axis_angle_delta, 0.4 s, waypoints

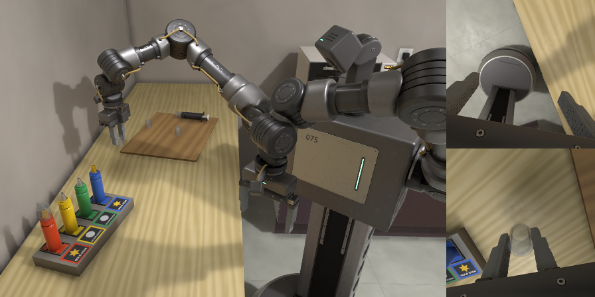R 298 -708 153, -1 0 -100, -97 -25 1, 29. L 384 -45 214, 0 0 -100, 0 -100 0, 110. Base. Camera 938 256 742, -69 -53 -49, -62 79 1

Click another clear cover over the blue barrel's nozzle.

right position: 13.3 8.1 5.6; rotation: 0.25 -0.95 0.17 0.3; gripper: 0.0
left position: 0.0 0.0 0.0; rotation: -0.80 0.60 -0.05 0.1
base: 0.0 0.0 0.0
